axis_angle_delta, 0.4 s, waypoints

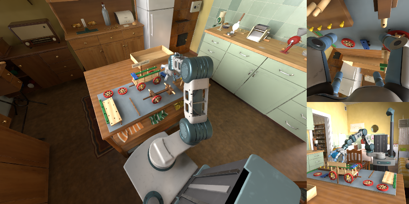R 498 -503 941, 47 -48 -74, 86 42 28, 138, tips 0 -79 157, 79 0 158, 0 79 158, -78 0 158. Base. Camera -3 114 1495, 47 -40 -79, -65 -76 0

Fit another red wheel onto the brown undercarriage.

position: 4.5 -7.6 -1.3; rotation: -0.79 0.46 0.41 26.8; gripper: 13.9; thumb: 0.0 0.0 0.0; index: 0.0 0.0 0.0; middle: 0.0 0.0 0.0; ring: 0.0 0.0 0.0
